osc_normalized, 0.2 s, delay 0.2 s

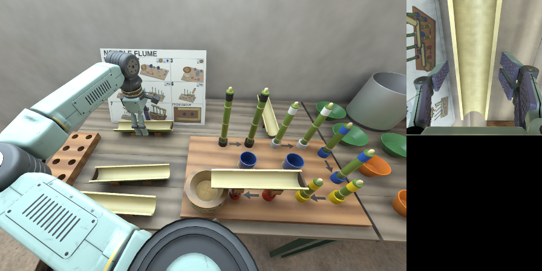R 743 157 52, 1 0 -100, -98 18 0, 76. Base. Head -8 48. Camera 234 -11 518, 66 -9 -74, -14 -99 0

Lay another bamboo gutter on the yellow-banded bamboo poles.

[0.000, 0.000, -0.003, 0.000, 0.000, 0.000, -0.27, 0.000, 0.000, 0.000, 0.000, 0.000]
